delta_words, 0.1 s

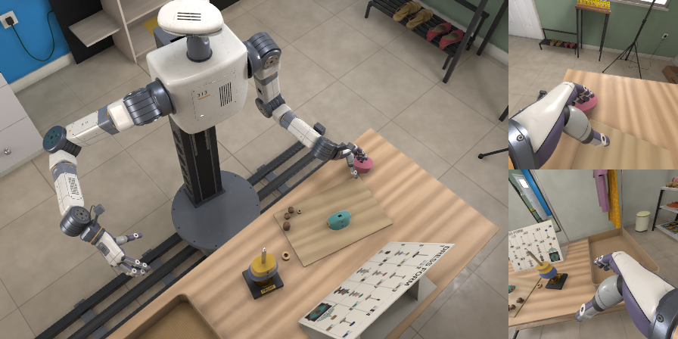R -354 1387 582, 73 64 23, 31 0 -95, 96, tips 15 -12 123, 21 106 124, 4 106 125, -13 107 122, -28 104 102. L 418 1568 1021, 55 75 -36, -46 -9 -88, 87, tips 15 4 125, 21 -98 126, 4 -97 126, -13 -98 122, -28 -96 107. Base. Camera 1673, 0 84 54, 100 0 0

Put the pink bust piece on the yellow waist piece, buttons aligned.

R right 0t500500500 L right 4 down 5 away 55 tipaway 3 ccw 7 tipright 1 close 1t500500500i500500500m500500500r500500500l500498499 B500500500
